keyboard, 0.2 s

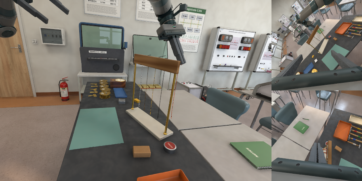R 208 56 588, 38 86 -35, -82 13 -56, 3. L -373 -105 679, 81 59 5, -26 44 -86, 128. Camera 424, 2 33 94, 100 -7 0

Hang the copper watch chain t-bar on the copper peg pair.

R> a9 f3 s6 k2 j3 x2
